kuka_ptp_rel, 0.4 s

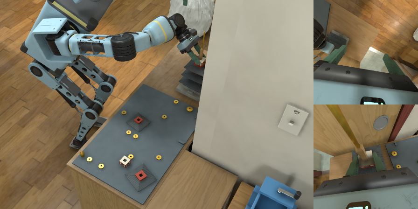R joints 138 11 -104 81 -121 81 92, 694 -64 956, 70 -22 -68, -30 -95 0, 39. L joints 150 22 -84 64 108 -115 48, 566 162 1130, 0 0 -100, 0 100 0, 110. Torso joints 316. Base. Camera 854 -1401 2143, -17 64 -75, 96 29 2

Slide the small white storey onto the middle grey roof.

R: PTP_REL {A1 -0.11, A2 0.04, A3 0.08, A4 -0.14, A5 0.18, A6 -0.06, A7 -0.14}
R: GRIP(54.4)
